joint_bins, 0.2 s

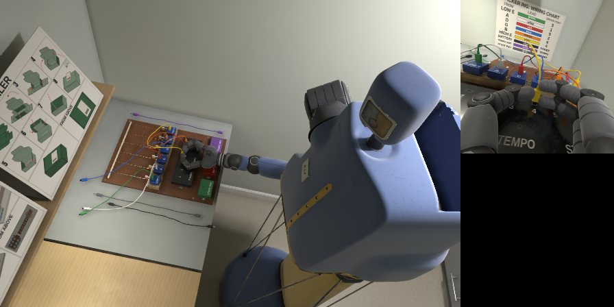R joints -32 -2 23 109 -6 5 87, 517 -490 69, 96 -26 -13, -23 -95 21, 5, tips 0 -15 159, 15 12 160, -15 13 161. Torso joints 934. Base. Camera 511 478 1557, -13 -54 -83, -99 5 12

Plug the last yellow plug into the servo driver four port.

129 128 128 127 128 128 128 0 128 128 128 128 128 128 128 128 128 128 128 128 128
